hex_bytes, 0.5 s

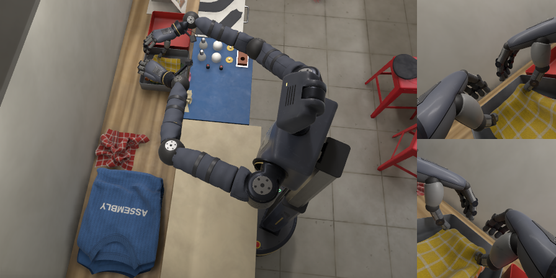R -224 1291 963, -45 83 -34, -81 -54 -23, 45, tips 15 17 124, 21 77 125, 4 77 125, -13 77 121, -27 78 109. L -234 1292 882, -37 82 43, 75 54 -39, 44, tips 15 -17 124, 21 -77 125, 4 -76 125, -12 -77 122, -28 -79 109. Base. Camera 1784, 1 92 39, 100 -1 0

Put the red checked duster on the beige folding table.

8AD84A6479CE80886888F8008008008008008008008008008008008008008008008A27AF6456357FB7A2896800800800800800800800800800800800800800800800800800800
